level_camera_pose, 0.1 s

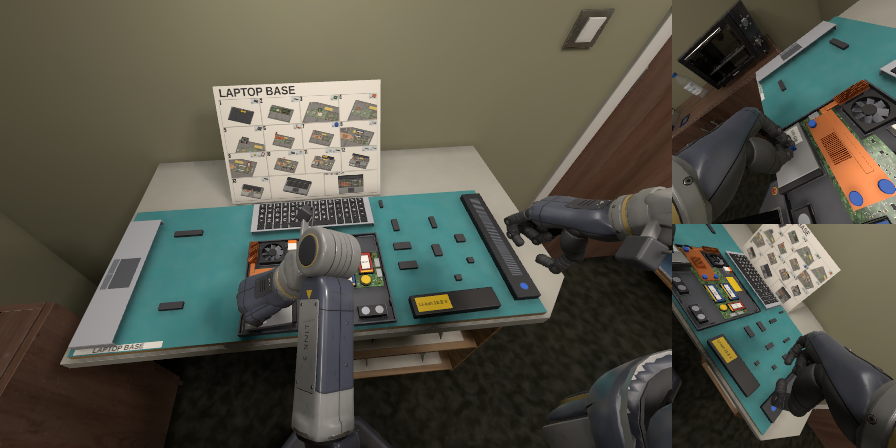R 313 389 270, 0 100 0, -50 0 86, 13, tips 17 27 106, 17 66 108, 6 43 74, -10 40 66, -22 39 60. L -130 521 243, -3 100 9, 99 2 11, 0, tips 16 -41 124, 24 -52 126, 5 -53 125, -10 -43 56, -22 -42 51. Base. Camera 1429, 0 76 65, 100 0 0
R578597318500600500450500586013t500500500i500500500m500500500r500500500l500500500 L467630311497600509599502511000t500500500i500500500m500500500r500500500l500500500 B500500500

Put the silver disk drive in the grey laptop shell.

L468633311498600509599501511000t506465480i494520491m499518489r500501500l501500500
